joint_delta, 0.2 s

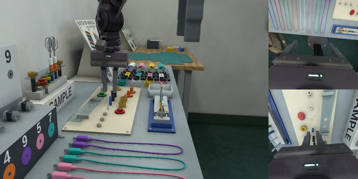R joints 89 28 -118 74 -63 7 48, 552 -189 864, 0 0 -100, 100 0 0, 20. L joints 153 18 -147 132 -33 29 -172, 366 131 1063, 0 0 -100, 0 -100 0, 110. Torso joints 788. Base. Camera 416 529 1082, 8 -95 -29, -100 -9 2

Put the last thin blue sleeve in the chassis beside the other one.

R495498499496504498499500 B500500500
